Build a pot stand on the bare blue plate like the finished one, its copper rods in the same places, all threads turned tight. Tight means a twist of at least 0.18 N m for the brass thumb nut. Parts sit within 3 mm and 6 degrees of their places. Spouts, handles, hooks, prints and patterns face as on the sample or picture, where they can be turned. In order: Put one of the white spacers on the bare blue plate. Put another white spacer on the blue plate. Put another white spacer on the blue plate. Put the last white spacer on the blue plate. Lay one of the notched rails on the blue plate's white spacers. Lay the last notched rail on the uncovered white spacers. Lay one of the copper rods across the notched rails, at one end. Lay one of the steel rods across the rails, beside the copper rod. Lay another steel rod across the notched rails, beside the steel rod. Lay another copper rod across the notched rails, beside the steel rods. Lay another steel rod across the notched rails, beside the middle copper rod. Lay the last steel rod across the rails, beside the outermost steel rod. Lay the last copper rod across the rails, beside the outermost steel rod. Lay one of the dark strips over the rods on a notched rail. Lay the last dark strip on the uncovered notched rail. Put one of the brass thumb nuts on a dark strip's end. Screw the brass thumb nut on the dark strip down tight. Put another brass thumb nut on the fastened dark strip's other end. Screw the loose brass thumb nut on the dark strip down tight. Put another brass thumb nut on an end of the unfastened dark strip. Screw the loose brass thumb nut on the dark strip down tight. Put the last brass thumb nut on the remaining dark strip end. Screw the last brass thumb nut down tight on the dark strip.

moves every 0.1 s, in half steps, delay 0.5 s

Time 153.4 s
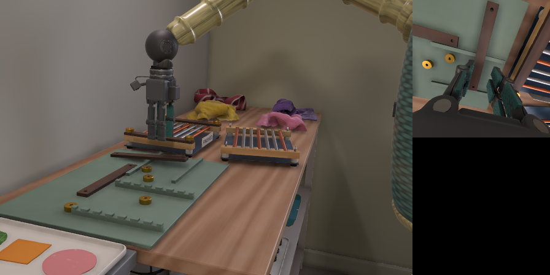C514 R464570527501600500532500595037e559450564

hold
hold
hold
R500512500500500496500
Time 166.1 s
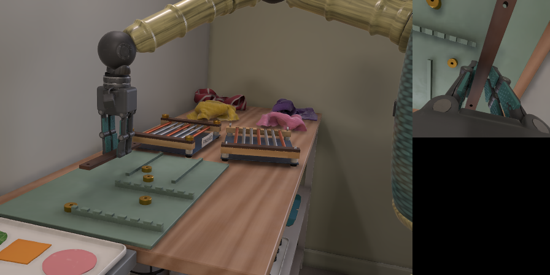C514 R446568496499600501407499538026e544461554

R589502587500530500500e587482558
R587500586500530500500e590486555
R587500586501532498500e592490551
R585500587501532498500
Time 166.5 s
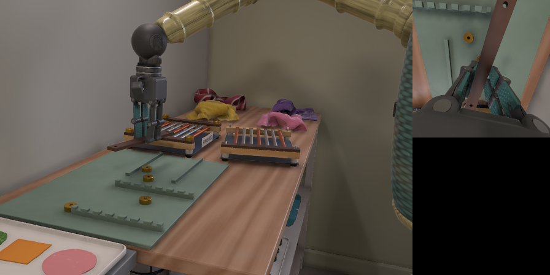C514 R464565514500600500418500557026e561454568

R585500587501530498500
R587500586499530497500e600498542
R587500586501530498500e604506541
R587500588501532498500e606504535
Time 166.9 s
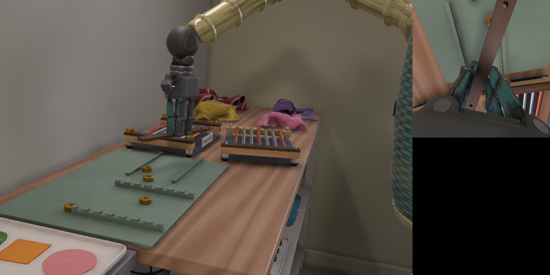C514 R483565533499600500434499575026e582450581

R587500586501532498500e606508531
R586498585501530498500e607512527
R586500585501530498500e607516523
R587500588501530498500e608520519
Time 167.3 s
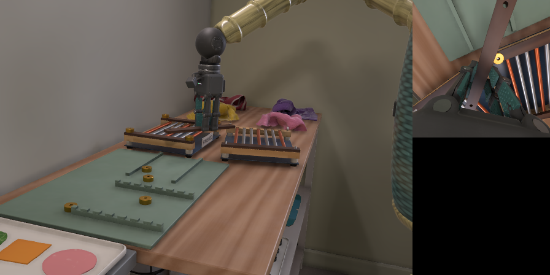C514 R502565553500600500453500588026e604450591

R587500588501530498500e608526515
R586500585503530499500e605528509
R581502579503530499500e598534507
R565506565501524498500e577534505
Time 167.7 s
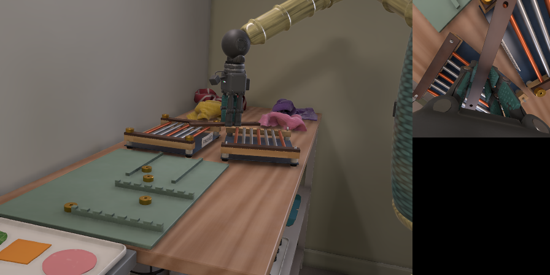C514 R521565572499600500475500597026e628453597

R549512551501518498500
R529514532501510498500
R513510516503504499500
R504506506503502499500
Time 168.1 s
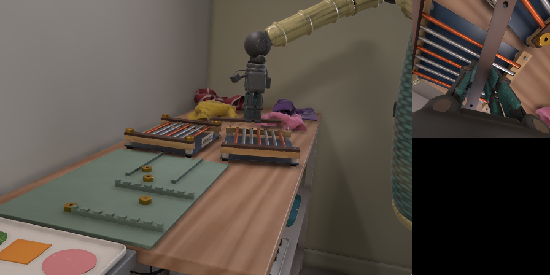C514 R540566591499600500498500600026e653460600

hold
hold
hold
R498502506504500500500
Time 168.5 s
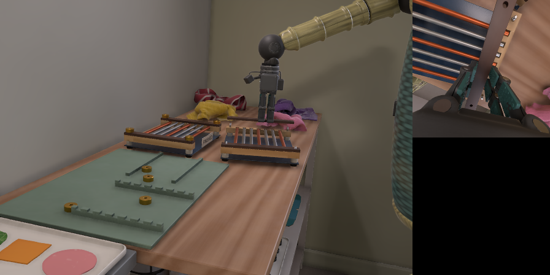C514 R549568601500600499509501600026e660464601

R496504516509500499500
R494504521513500499500
R494506521515500499500
R497508514511500500500
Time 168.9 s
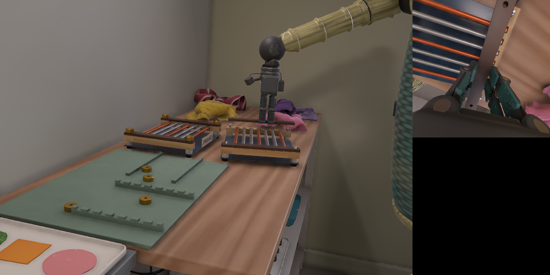C514 R550569602500600500510500600026e660464601

R500510504
R501512498
R501512498e497510503
R499512497
